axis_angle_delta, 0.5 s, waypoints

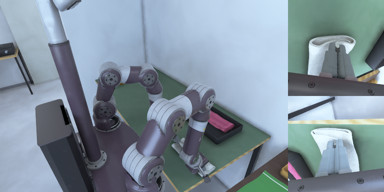R 406 -128 820, 51 9 -85, -86 3 -51, 4. L 420 92 823, 52 -14 -84, 85 4 52, 6. Base. Camera -87 -533 1629, 38 77 -52, 87 -48 -7

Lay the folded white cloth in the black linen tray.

right position: -0.9 0.1 0.5; rotation: -0.12 0.99 0.00 5.7; gripper: 3.0
left position: -1.0 0.0 0.6; rotation: 0.19 0.98 -0.07 5.9; gripper: 3.0
base: 0.0 0.0 0.0
